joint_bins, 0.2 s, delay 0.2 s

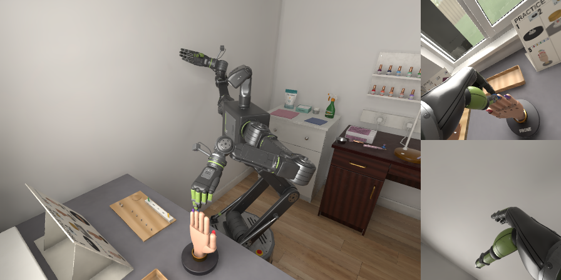R joints 29 112 51 137 -114 81 -19, 273 -279 673, 88 39 27, 37 -92 14, 96, tips 15 -12 123, 21 106 124, 4 106 125, -13 107 122, -28 104 102. L joints 108 97 -90 118 -126 84 -117, 401 536 249, 16 11 -98, -69 -70 -19, 0, tips 15 -41 124, 17 -54 126, 7 -45 63, -11 -43 56, -22 -41 51. Torso joints 357. Base. Camera 535 1161 789, -25 -87 -42, -96 27 1

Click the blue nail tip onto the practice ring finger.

128 128 128 128 128 128 128 255 128 128 128 128 128 128 128 128 128 128 128 128 128 128 128 126 129 127 128 127 126 129 0 128 128 128 128 128 128 128 128 128 128 128 128 128 128 128 128 128 128 128
